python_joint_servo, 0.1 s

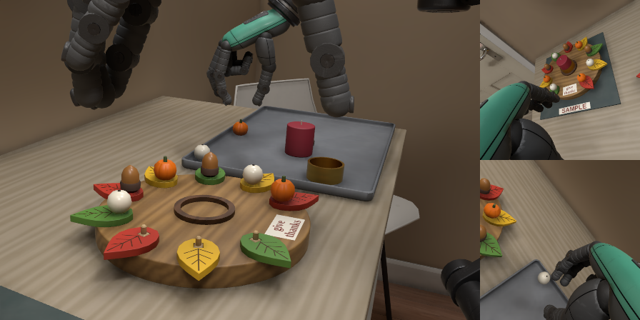R joints 45 82 -40 131 59 -64 44, 457 -268 115, 0 0 -100, 99 11 0, 32, tips 15 23 125, 24 70 125, 7 70 125, -10 40 66, -21 39 60. L joints 58 78 -29 132 71 -86 47, 440 269 232, 0 0 -100, -100 0 0, 96, tips 15 12 123, 21 -106 124, 4 -106 125, -13 -107 122, -28 -104 102. Torso joints 235. Base. Camera 416 530 282, 4 -95 -32, -100 -7 6
right.servo_j([0.784, 1.432, -0.692, 2.281, 1.023, -1.120, 0.776])
right.gripper.move(0.032)
right.move_thumb(0.015, 0.023, 0.125)
right.move_index(0.024, 0.070, 0.125)
right.move_middle(0.007, 0.070, 0.125)
right.move_ring(-0.010, 0.040, 0.066)
right.move_little(-0.021, 0.039, 0.060)
left.servo_j([1.015, 1.362, -0.510, 2.301, 1.239, -1.509, 0.818])
left.gripper.move(0.096)
left.move_thumb(0.015, 0.012, 0.123)
left.move_index(0.021, -0.106, 0.124)
left.move_middle(0.004, -0.106, 0.125)
left.move_ring(-0.013, -0.107, 0.122)
left.move_little(-0.028, -0.104, 0.102)
torso.move(0.235)
base.move(0.000, 0.000, 0.000)

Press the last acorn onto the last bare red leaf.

right.servo_j([0.712, 1.737, -0.719, 2.340, 1.146, -0.857, 0.757])
right.gripper.move(0.033)
right.move_little(-0.021, 0.039, 0.059)
left.servo_j([1.014, 1.362, -0.511, 2.300, 1.238, -1.509, 0.818])
